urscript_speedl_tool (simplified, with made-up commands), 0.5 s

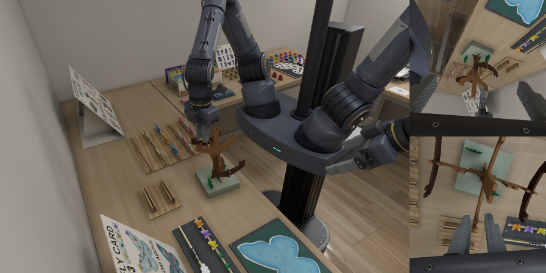R -27 506 710, 0 100 0, 70 0 -71, 18. L 310 417 486, -52 73 44, -64 0 -77, 110. Base. Camera 731, -2 58 81, 100 4 0

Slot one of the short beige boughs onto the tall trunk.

right: speedl(in_tool([0.015, -0.216, 0.035, 0.00, 0.00, -0.69]), a=5)
right: rq_move(213)
left: speedl(in_tool([-0.001, 0.000, 0.000, 0.00, 0.00, 0.00]), a=5)
left: rq_move(0)
set_base([0.000, 0.000, 0.000])
